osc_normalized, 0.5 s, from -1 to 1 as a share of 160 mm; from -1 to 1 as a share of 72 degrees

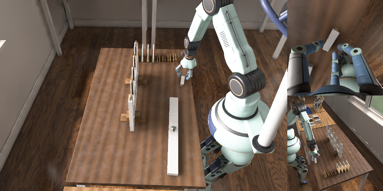R 182 -365 57, 0 0 -100, -99 16 0, 32, tips 0 -41 146, 13 8 148, -14 8 149. Base. Camera 414 805 1097, 2 -69 -72, -100 -3 0

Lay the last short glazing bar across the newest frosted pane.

[0.003, 0.000, -0.074, -0.003, 0.000, -0.004, 0.68, 0.000, 0.000, 0.000, -0.009, -0.005, -0.005, 0.012, -0.010, -0.006, 0.000, 0.000, 0.000]
